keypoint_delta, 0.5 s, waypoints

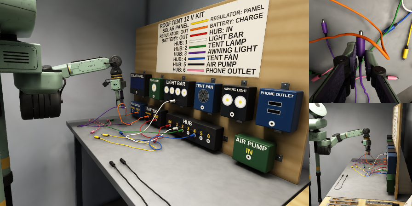R -194 200 1079, 13 99 -1, -11 1 -99, 12. Base. Camera 350, 1 16 99, 100 -5 0

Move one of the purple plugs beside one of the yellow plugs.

R461470395502500477494500503 B500499500
